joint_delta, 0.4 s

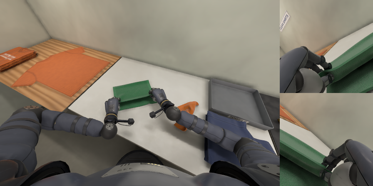R joints 22 42 -58 120 -24 -43 72, 520 -79 46, 56 26 -78, 75 24 62, 2, tips 16 42 122, 21 60 126, 4 58 126, -13 52 122, -28 53 109. L joints 56 43 -110 130 -30 -99 110, 457 144 43, 62 3 -78, -77 -14 -62, 0, tips 21 -48 122, 26 -59 126, 4 -50 122, -13 -50 121, -27 -53 109. Torso joints 662. Base. Head 0 52. Camera 126 0 567, 62 0 -78, 0 -100 0

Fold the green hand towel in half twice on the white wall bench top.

R485497500500482491500498t504529484i499478491m500489495r500500500l500500500 L486485501488494480499500t499473485i493523490m500503499r500500500l500500500 B500500500
